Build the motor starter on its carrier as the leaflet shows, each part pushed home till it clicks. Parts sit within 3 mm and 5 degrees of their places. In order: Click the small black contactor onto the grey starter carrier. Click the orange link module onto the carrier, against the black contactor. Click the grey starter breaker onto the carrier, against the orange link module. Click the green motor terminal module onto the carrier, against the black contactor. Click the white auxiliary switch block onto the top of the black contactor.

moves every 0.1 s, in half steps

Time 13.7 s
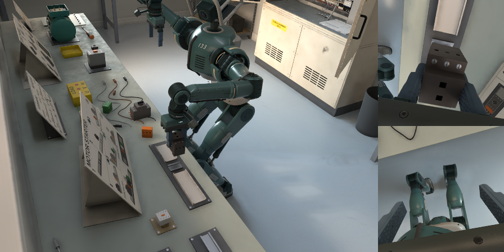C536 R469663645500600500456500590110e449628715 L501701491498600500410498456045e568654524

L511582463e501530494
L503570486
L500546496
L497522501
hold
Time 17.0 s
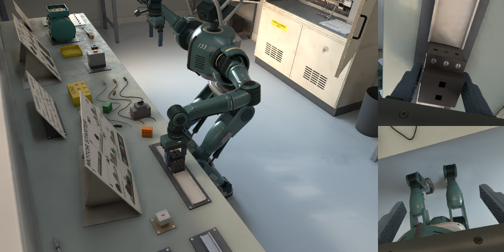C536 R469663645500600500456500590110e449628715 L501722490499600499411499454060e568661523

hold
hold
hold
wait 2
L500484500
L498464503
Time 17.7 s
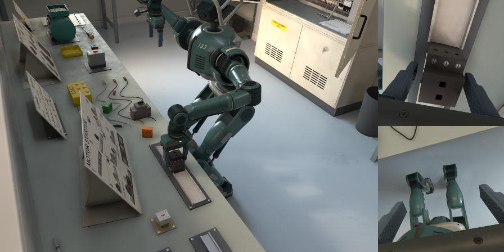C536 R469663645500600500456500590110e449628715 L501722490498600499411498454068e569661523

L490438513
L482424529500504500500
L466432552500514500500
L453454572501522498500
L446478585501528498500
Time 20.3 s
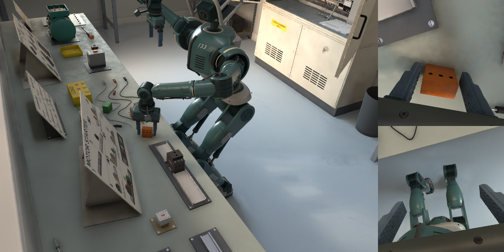C536 R469663645500600500456500590110e449628715 L468728537498600500400498506058e541657526

hold
hold
L500500500500500500460
L500500500500500500460
L500500500500500500460
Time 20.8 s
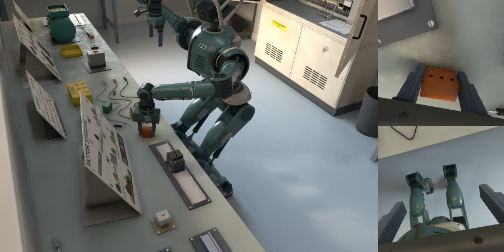C536 R469663645500600500456500590110e449628715 L468728537498600500400498506046e541657526

L500500500500500500460
L499500502500500500490
L499500502500500500490
L500500500500500500490
hold
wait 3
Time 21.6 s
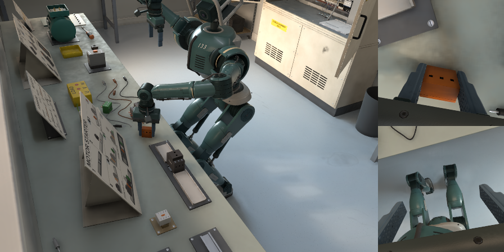C536 R469663645500600500456500590110e449628715 L468728538498600500400498506044e541657526

L500484500
L500464500
L501436498e509472505
L506414494
L515408476500496500500
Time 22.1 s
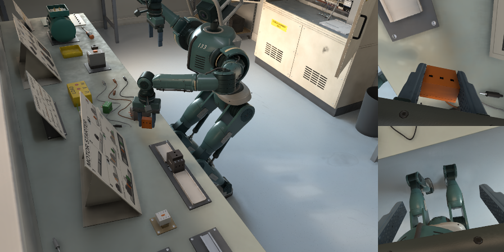C536 R469663645500600500456500590110e449628715 L469715537498600500400498506044e543652527

L529418456500492500500
L542444436500486500500
L551470421500482500500
L556488412501480498500e548508492
L556496412501478498500e542510494
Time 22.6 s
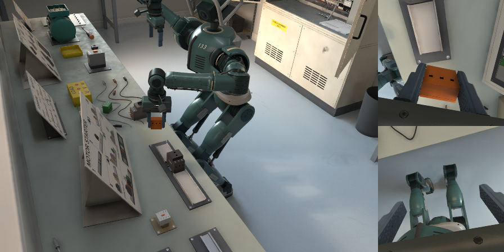C536 R469663645500600500456500590110e449628715 L482702516498600501401498490044e556651525

L556500412500478500500e544514495
L557502410498478499500
L554500411498478499500
L556500412498478499500
L556500412500478500500
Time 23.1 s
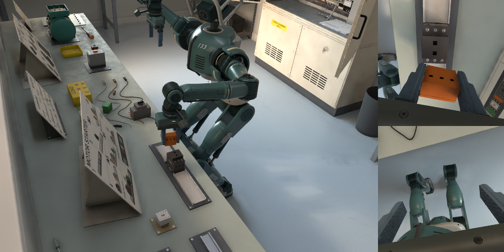C536 R469663645500600500456500590110e449628715 L497702492498600500405498469044e565655524

L556502412499480502500
L554514415498480499500
L549530424498480499500
L533558445498488499500e498510499
L517578469498494499500
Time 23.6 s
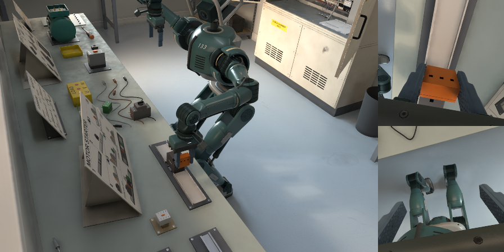C536 R469663645500600500456500590110e449628715 L509709473498600500411498455044e566658523

L507566488
L502544497
L499520502
L499506502
hold
hold
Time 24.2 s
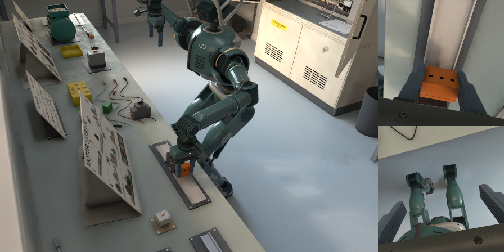C536 R469663645500600500456500590110e449628715 L510720472499600499411498454044e566661522

L497510505
L496520511502500501500
L497522510
L496520507
L495516509
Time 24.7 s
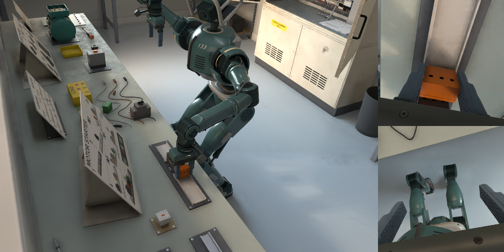C536 R469663645500600500456500590110e449628714 L509724473498600500411498454044e566663522

L495514513500500500500
L496514516
L496514516
L494514519
L491514525504500497500
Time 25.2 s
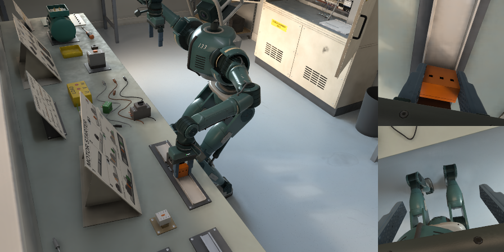C536 R470663645500600500456500590110e449628714 L508724475496600498412496454044e568663522

L488514530
L484514537506500497500
L481514542508502498500
L478514547
hold
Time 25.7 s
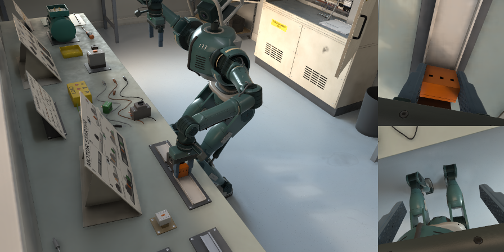C536 R470663644500600500456500590110e449628714 L508724475496600496413494451044e570663522

L478512547511506497500
hold
hold
L481510538
L487508527509508496500
L493506517
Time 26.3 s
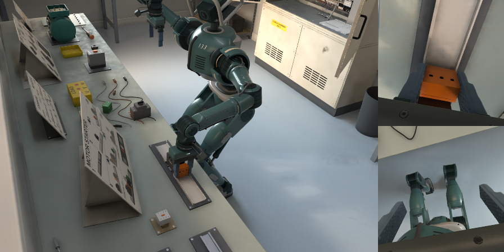C536 R470663645500600500456500590110e449628715 L508724475496600497412495452044e569663523

L498502503507506495500
L502496497
L505490491505502496500
L505490491
hold
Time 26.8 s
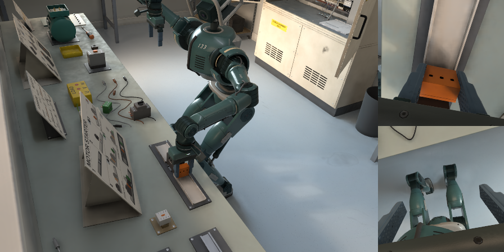C536 R469663645500600500456500590110e449628715 L509723474499600500411499454044e566663522

hold
hold
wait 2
L503502499499500497500
L504504500
L502504501499500497500
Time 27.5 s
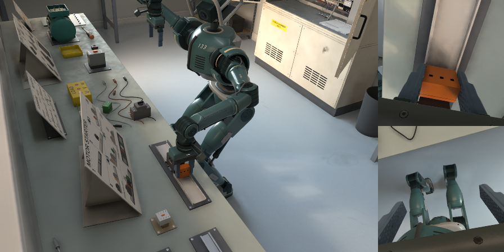C536 R469663645500600500456500590110e449628714 L509723474500600499411500454044e566663522

hold
hold
hold
L500504500
L499510502
L496510507
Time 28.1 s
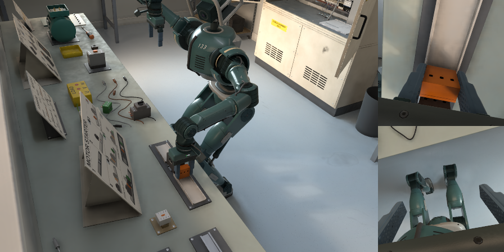C536 R469663645500600500456500590110e449628714 L509724474501600499411500454044e566663522

L494508510
L493504512
L494502515
L494502515
L490502517502500501500
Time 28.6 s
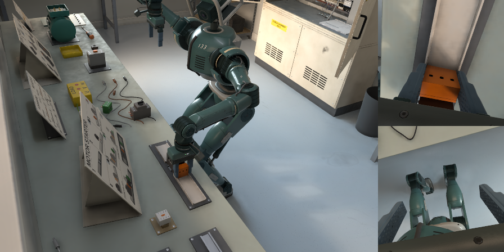C536 R469663645500600500456500590110e449628714 L508725476501600498411500454044e567663522

L488502521
L486502524503500502500
L486502529
L484502532505502503500
L483502534
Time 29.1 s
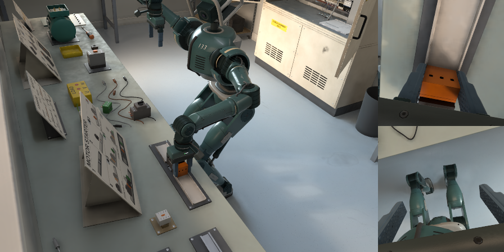C536 R470663645500600500456500590110e449628714 L507725478501600499412500453044e567663522

hold
hold
L494502510502502501500
L501500498500502500500e497494501
L503500495
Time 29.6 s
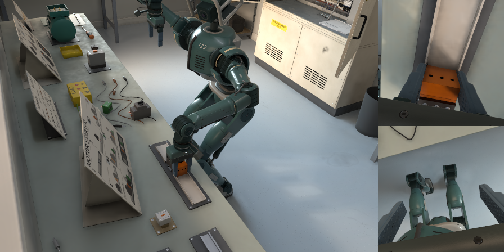C536 R469663646500600500456500590110e449628715 L507725478501600499412501453044e567663522

hold
hold
L500500496497500501524
hold
hold
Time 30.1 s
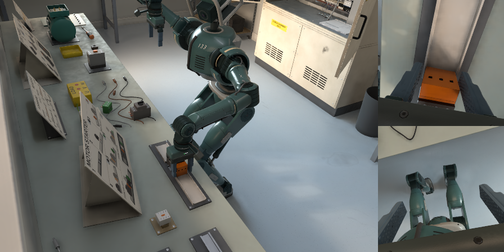C536 R469663645500600500456500590110e449628715 L507725477501600499412500453060e567663522

L500500500
hold
hold
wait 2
L500484500
L499462502
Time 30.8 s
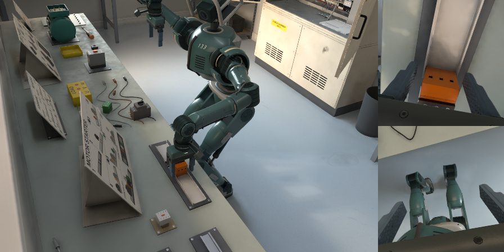C536 R469663645500600500456500590110e449628714 L507724477501600499412500453068e567662522

L495434509
L488416521501498498500
L475422545501488498500
L462440568500476500500
L453466584500462500500
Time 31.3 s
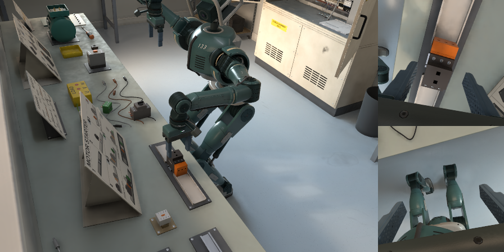C536 R469663645500600500456500590110e449628714 L502705487501600499416500445068e567657523

L447486592502452501500e486478504
L448498594502448501500
L448500594502446501500
L448502594502446501500
L448502594502446501500
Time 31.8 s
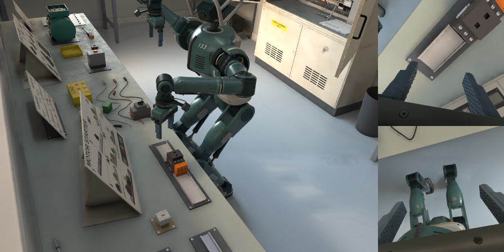C536 R469663645500600500456500590110e449628714 L488703513501600499451500413068e561652524

L447500596502446501500
L448500594500446500500e449470513
L446502593500448500500e445468517
L448500594502448501500e441472520
L448500594502446501500e439474523
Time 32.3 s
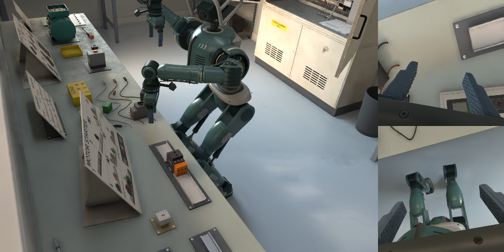C536 R469663645500600500456500590110e449628714 L473704539501600499499499400068e547645528

L448500594502446501500e433474529
L447500596500448500500e430474535
L448500594500450500500e430476539
L447500592501458503500e433480543
L453502586501472503500e436484545
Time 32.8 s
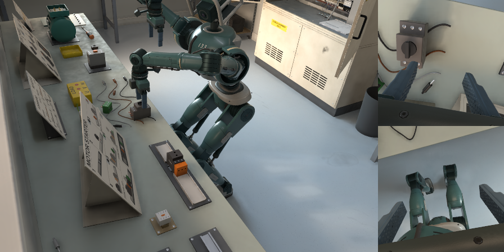C536 R469663645500600500456500590110e449628714 L459703565501600500544499410068e528638539

L464500565500486500500
L477500542
L489500519
L497500505
hold
hold
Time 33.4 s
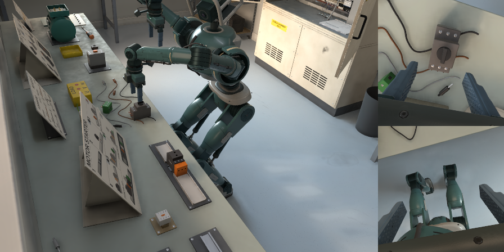C536 R469663645500600500456500590110e449628715 L453704575501600500550499413068e520637545

hold
hold
L501500498
hold
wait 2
L506510501
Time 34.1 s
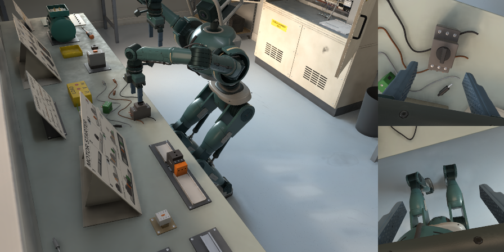C536 R469663645500600500456500590110e449628715 L453704575501600500550499413068e520637544

L513526505
L517552507
L517574507
L510580503
L503574502500500500490
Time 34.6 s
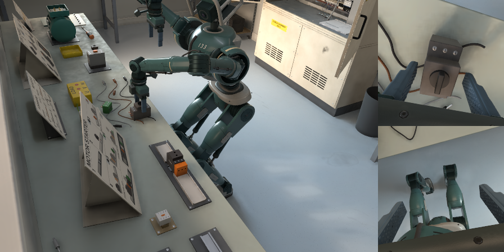C536 R469663645500600500456500590110e449628715 L457721577501600500550499413068e519642542

L499554502
L500532500
L501514498
L500504500
hold
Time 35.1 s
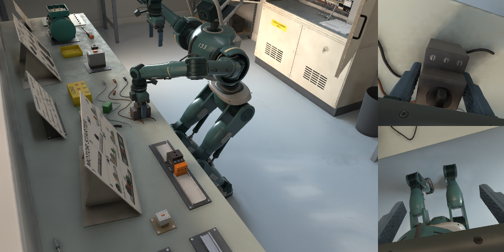C536 R469663645500600500456500590110e449628715 L457727577501600500550499413058e517646541

L500500500500500500460
L500500500500500500460
L500500500500500500460
L500500500500500500460
L500500500500500500490
L500500500500500500490
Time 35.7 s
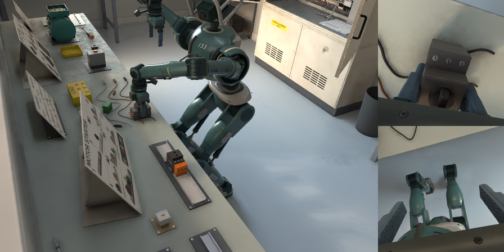C536 R469663645500600500456500590110e449628715 L457727577501600500550500413045e517646541

L500500500500500500490
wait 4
L500482500
L500460500
L500428500e517464507
L500402500500502500500
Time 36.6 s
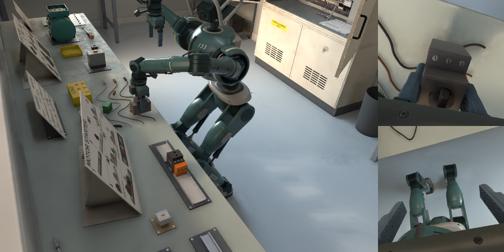C536 R469663645500600500456500590110e449628715 L457719577501600500550500413045e519642542

L500390500500510500500
L500388500500518500500
L502390501500520500500
L501398503500518500500
L499422502500512500500
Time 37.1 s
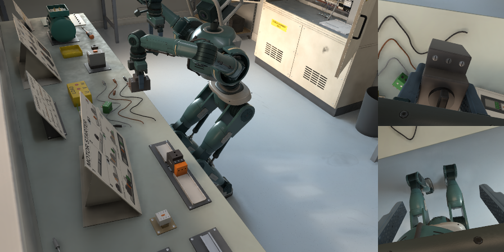C536 R469663645500600500456500590110e449628714 L457689577500600500537500407045e524632544

L500450500
L500476500
L500492500
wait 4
L500500500
hold
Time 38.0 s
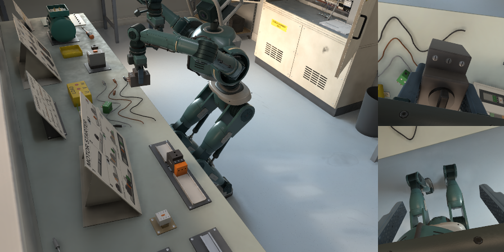C536 R469663645500600500456500590110e449628714 L457683577500600500535500406045e525631546

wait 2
L499498502 B500501500
B500503500
B501506500
B502509501
B503513501
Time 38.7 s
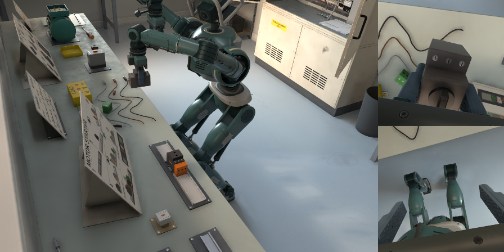C536 R470663643500600500456500590110e449628712 L458683574500600500535500406045e525631543

B503516500
B504519500
B504521501
B505524501
B505527500
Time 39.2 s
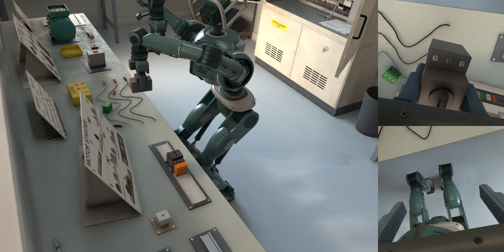C536 R473663632500600500455500589110e452628701 L461683564500600500535500407045e529631533

B505529500
B506531501
B507532501
B507534501
B507536501
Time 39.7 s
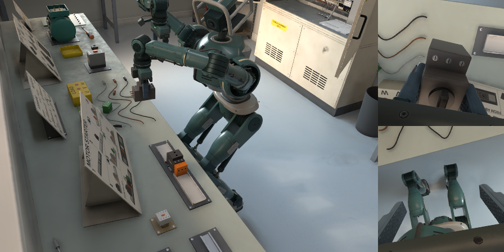C536 R477663615500600500455500589110e457628684 L466683546500600500536500407045e533631515

B507537501
B507537501
B507538501
B507539501
B508539501
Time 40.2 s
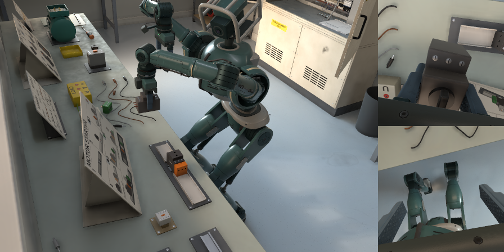C536 R483663596500600500455500589110e462628663 L471683528500600500536500407045e540631495

B508538501
B507538501
B507537501
B507536501
B507535501
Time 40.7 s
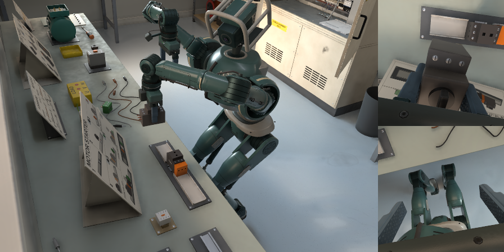C536 R489663573500600500454500589110e468628642 L478683504500600500536500407045e546631474

B507533501
B506531501
B505529500
B505527500
B505525501
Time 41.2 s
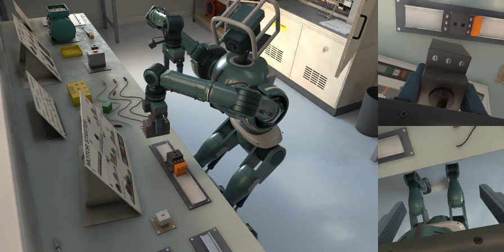C536 R494663556500600500454500589110e473628625 L483683488500600500537500407045e551631458

B505523501
B504520500
B503516500
B502513501
B502510501
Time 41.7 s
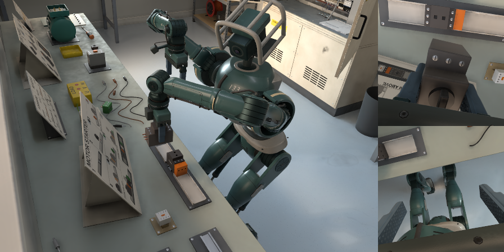C536 R497663546500600500454500589110e475628615 L486683477500600500537500407045e554631448

B502508500
hold
hold
hold
L513506493500506500500
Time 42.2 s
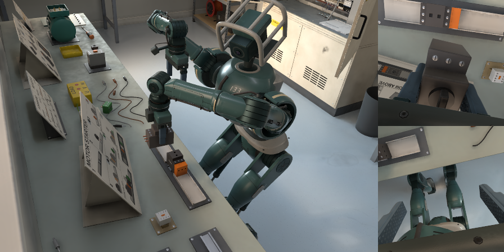C536 R498663544500600500454500589110e476628613 L486683476500600500537500407045e555631446

L527514485500516500500
L539522478500538500500
L547526473500560500500
L550528471500568500500
L550528473500568500500
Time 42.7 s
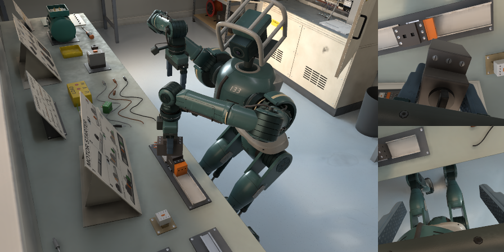C536 R498663544500600500454500589110e476628613 L497689469500600500496500400045e564637436

L550528473500568500500e547528469
L550528473500570500500e547526473
L547530473500570500500
L544536474498570499500
L539544478498570499500
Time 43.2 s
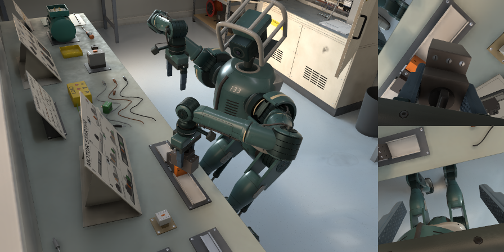C536 R498663544500600500454500589110e476628613 L509697463500600500441500419045e577646428

L532550483501566498500
L521564487501548498500e521532487
L514574492500530500500e512528491
L506564497500514500500e504522493
L503542499500504500500
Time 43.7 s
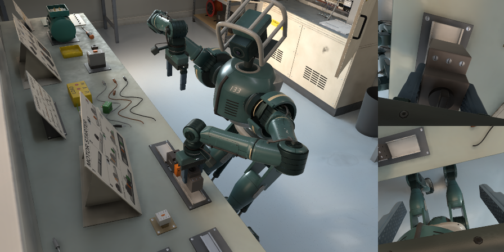C536 R498663544500600500454500589110e476628613 L516714459500600500411500454045e582654425

L500520500
hold
hold
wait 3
L500496500
hold
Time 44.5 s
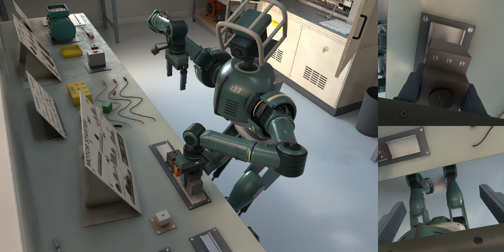C536 R498663544500600500454500589110e476628613 L516719459500600500411500455045e582655425

L500496500
hold
hold
L496506511
L493514521497500501500
L494518519
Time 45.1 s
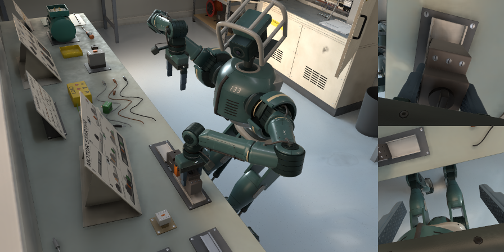C536 R498663544500600500454500589110e476628613 L515719460500600500411500454045e579655425

L496516516
L495512513
L495510513
L495506513
L493500512
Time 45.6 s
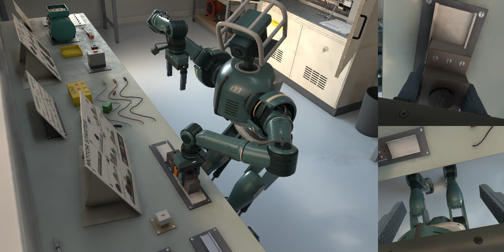C536 R498663544500600500454500589110e476628613 L514723465500600499411499455045e576656425

L492498514
L491498516502500501500
L491498516
L490498517503500504500
L486498524504500505500
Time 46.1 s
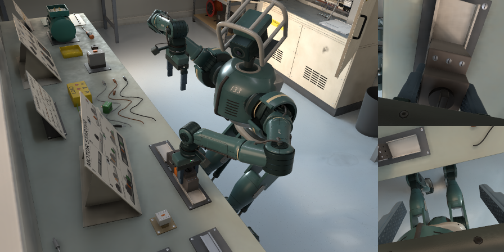C536 R498663544500600500454500589110e476628613 L513723467500600499411500454045e573656426

L486498529
L486498529
hold
hold
L495498513501500503500
L500498500499500502500e506492501
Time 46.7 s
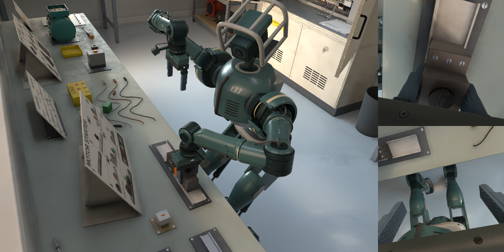C536 R498663544500600500454500589110e476628613 L512723467500600500411500454045e573656426

L502496497e506494501
hold
hold
hold
L501498498497500501523
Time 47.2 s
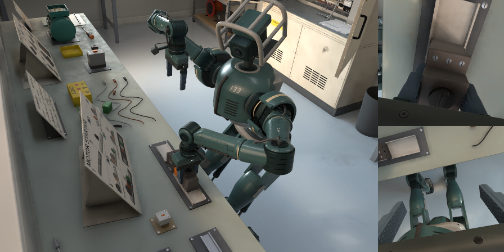C536 R498663544500600500454500589110e476628613 L512723467500600500411500454045e574655426

hold
hold
hold
hold
hold
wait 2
